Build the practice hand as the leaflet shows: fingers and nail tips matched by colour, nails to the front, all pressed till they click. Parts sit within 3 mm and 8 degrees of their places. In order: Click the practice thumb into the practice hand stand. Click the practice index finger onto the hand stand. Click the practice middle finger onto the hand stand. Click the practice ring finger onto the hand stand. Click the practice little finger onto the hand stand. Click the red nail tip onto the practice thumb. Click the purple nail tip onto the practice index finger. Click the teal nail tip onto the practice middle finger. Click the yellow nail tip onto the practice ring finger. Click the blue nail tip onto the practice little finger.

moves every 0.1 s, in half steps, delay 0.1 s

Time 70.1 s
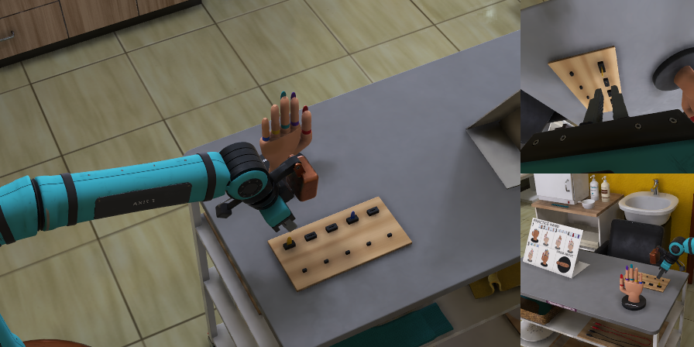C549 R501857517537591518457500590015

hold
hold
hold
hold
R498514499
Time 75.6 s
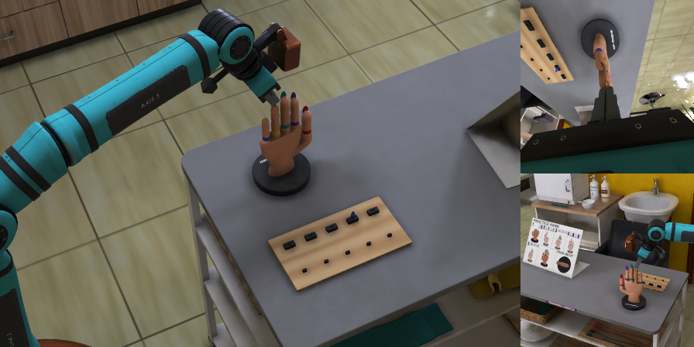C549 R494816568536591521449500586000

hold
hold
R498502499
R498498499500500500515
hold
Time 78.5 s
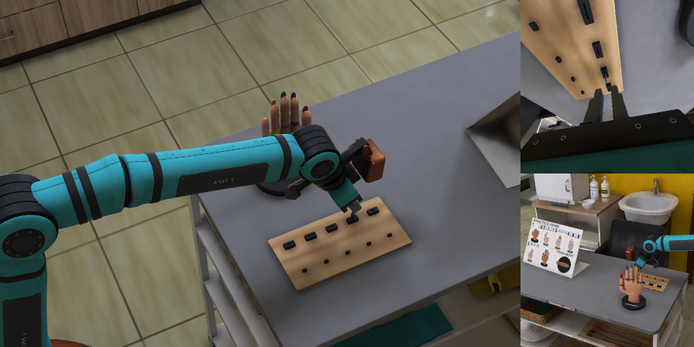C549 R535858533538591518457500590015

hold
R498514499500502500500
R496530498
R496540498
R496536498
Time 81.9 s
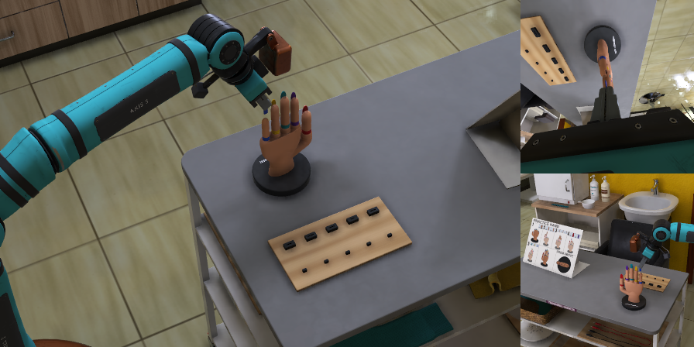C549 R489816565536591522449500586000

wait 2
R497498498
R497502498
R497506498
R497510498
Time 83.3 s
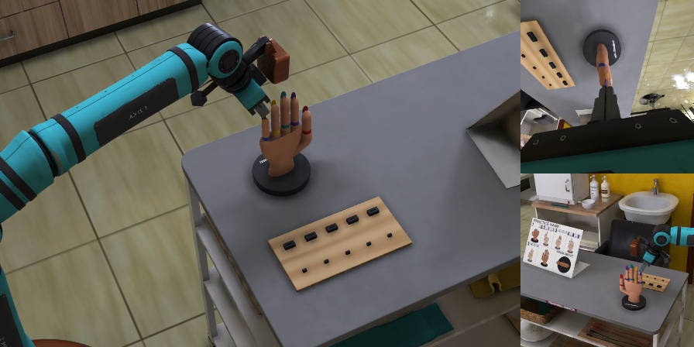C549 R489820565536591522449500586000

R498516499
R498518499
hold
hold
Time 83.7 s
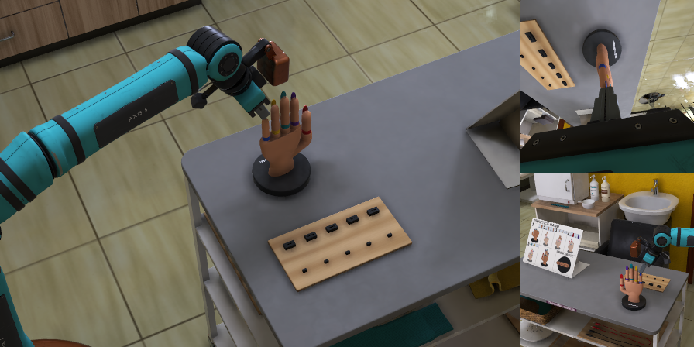C549 R489822565537590522449500586000

hold
R498502499
R497498498499500502515
hold
hold
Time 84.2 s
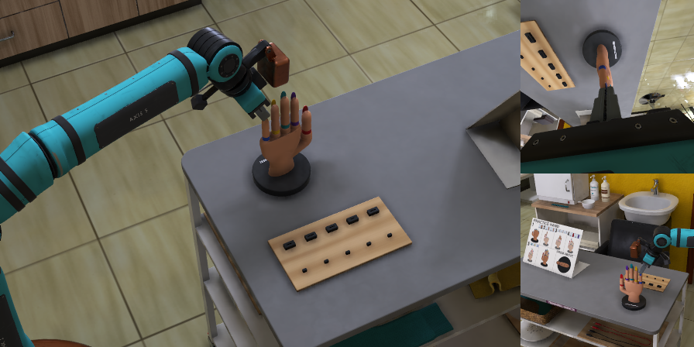C549 R489823565536591522449500586015

hold
R497490498
R497470498
R495444501500500500540
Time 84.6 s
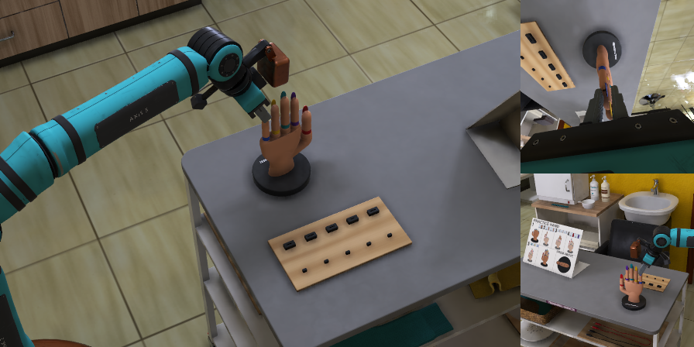C549 R489822565536591522449500586015

R481420512500500500540
R464406525500500500540
R449402539500500500525
R440406546
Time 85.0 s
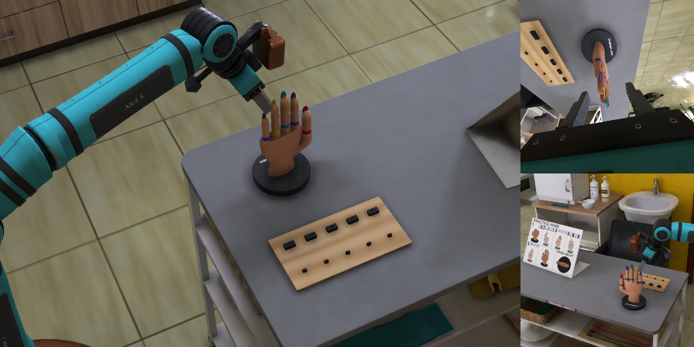C549 R485809568536591521449500586070

R444418543
R452434534
R469456521
R482474510
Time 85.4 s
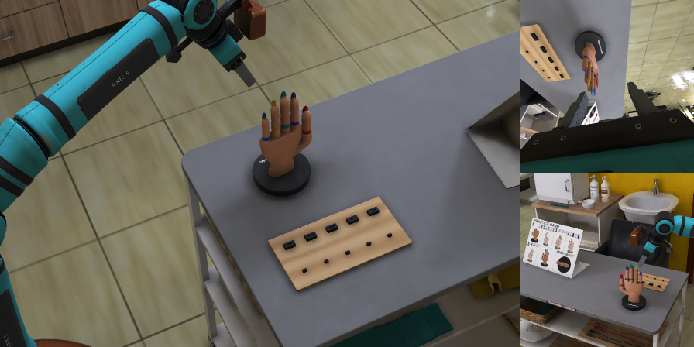C549 R477798574536591521449500586070

hold
hold
hold
hold
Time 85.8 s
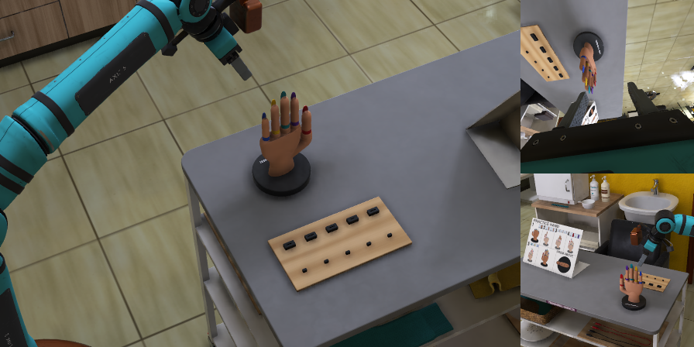C549 R476797575536591522449500586070

hold
R498498496
hold
hold
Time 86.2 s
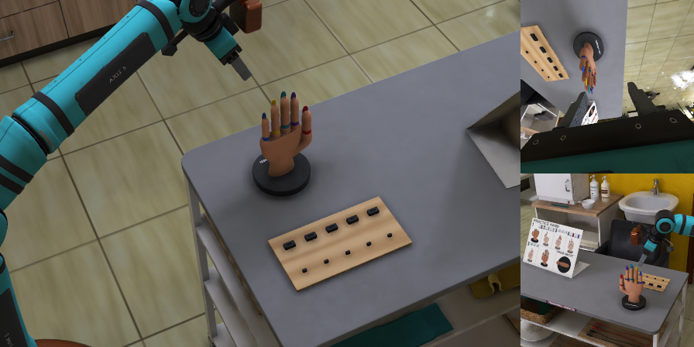C549 R476797575536591522449500586070

hold
hold
hold
hold
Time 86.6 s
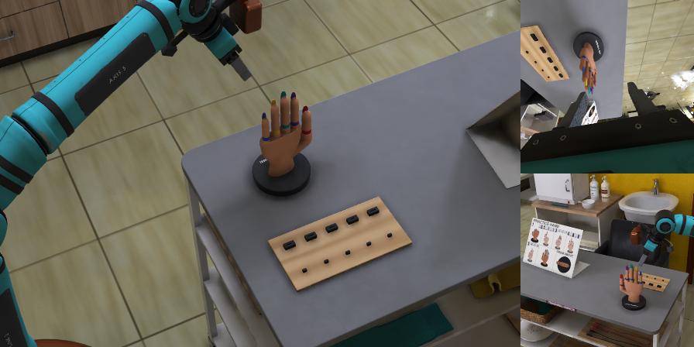C549 R476797575536591522449500586070

done
